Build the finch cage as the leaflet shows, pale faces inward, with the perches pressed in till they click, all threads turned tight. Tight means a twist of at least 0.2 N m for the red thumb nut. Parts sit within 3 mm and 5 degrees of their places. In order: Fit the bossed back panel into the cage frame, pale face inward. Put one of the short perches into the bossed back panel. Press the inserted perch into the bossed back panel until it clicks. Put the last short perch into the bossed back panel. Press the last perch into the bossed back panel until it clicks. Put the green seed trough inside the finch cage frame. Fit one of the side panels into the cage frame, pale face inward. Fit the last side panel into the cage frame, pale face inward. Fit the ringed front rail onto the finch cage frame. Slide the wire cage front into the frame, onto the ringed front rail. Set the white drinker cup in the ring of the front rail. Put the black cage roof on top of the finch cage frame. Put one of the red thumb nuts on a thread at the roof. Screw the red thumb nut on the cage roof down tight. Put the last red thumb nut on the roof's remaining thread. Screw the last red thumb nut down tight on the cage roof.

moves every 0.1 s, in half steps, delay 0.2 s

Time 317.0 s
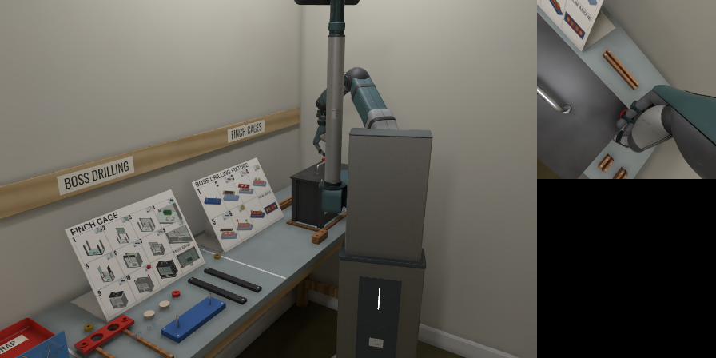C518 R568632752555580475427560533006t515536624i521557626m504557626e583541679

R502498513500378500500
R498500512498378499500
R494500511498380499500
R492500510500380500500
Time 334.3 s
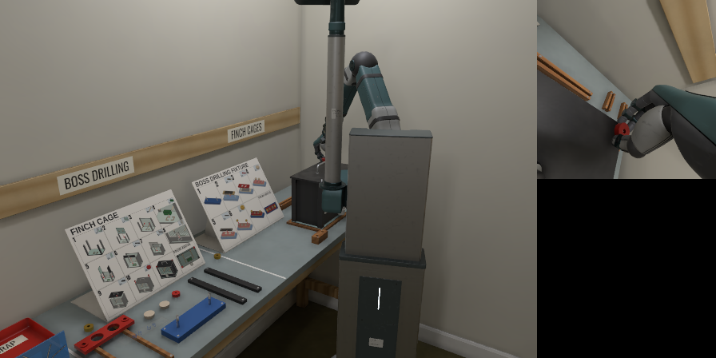C518 R563639755526596513440505580017t516530624i522562626m503561625e586526665

R500500500499502502500t502528489i498478491m501491496
R502500501497512509500t501526490i499480492m501492496
R505498504496526518500t501524491
R505498504494534523500t500517495i500486495m501494498
R505498504495536526500t500515496i499488496m501495498
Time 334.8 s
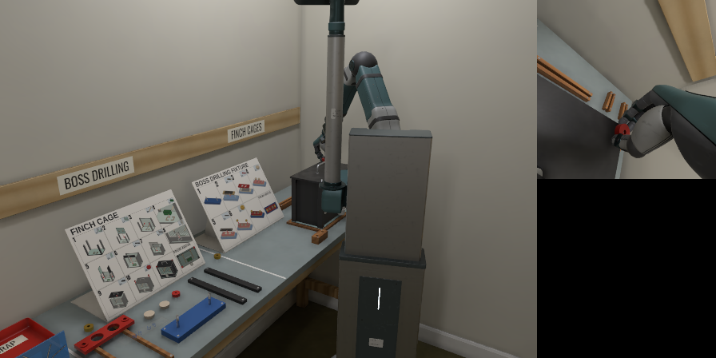C518 R562639755524597511443504582017t516530624i521562626m503562625e586526665

R506498502495538526500t502519494i498486495m501493497
R508500503495538526500t504523493i498485495m500492497
R508500503495538526500t506527490i499483493m500490496
R508498501495538526500t508530488i499481492m500489496
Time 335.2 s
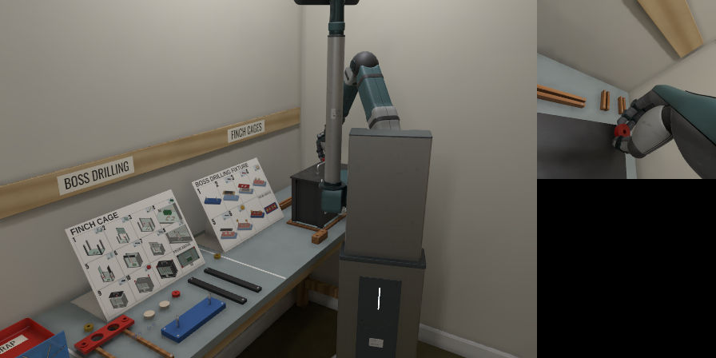C518 R562639755508600503466500594018t512529624i522560625m504563625e587526665

R510500502494534523500t510529488i498482492
R508500501495530519500t511528489i497484493
R508500501498520512500i498484493
R508500501
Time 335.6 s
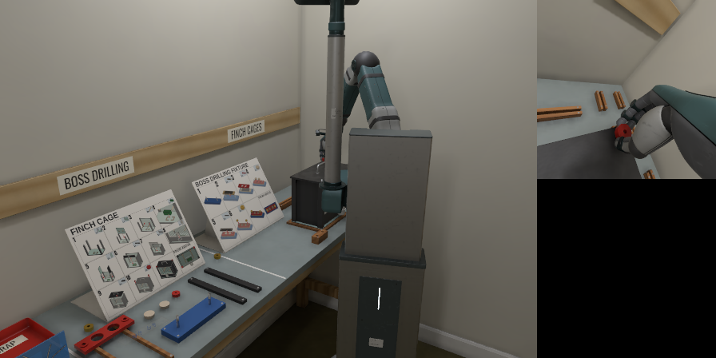C518 R562639755490599499491500600016t509530623i522558625m504564625e588526665

R506500500499502502500t512527490
hold
Rt510520494i498489496m501491497
Rt503507499i499496499m500497499
